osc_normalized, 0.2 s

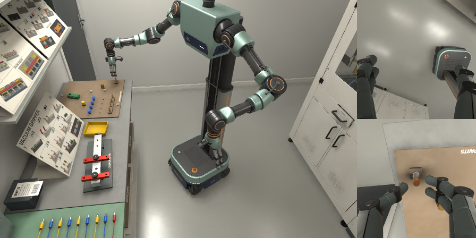R 465 -553 97, 1 3 -100, 47 88 3, 28, tips 0 -23 146, 12 22 147, -12 22 147. L 378 502 138, 0 0 -100, 0 -100 0, 126, tips 0 75 145, 12 -74 147, -12 -74 147. Base. Camera 925 1044 1046, -41 -62 -66, -84 54 1

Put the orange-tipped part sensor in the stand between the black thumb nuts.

[0.000, -0.003, -0.024, 0.002, -0.006, 0.007, 0.56, 0.000, 0.010, -0.003, 0.000, -0.003, -0.006, 0.000, -0.002, -0.006, 0.000, 0.000, 0.000, 0.000, 0.000, 0.000, -1.00, 0.000, 0.000, 0.000, 0.000, 0.000, 0.000, 0.000, 0.000, 0.000, 0.000, 0.000, 0.000]
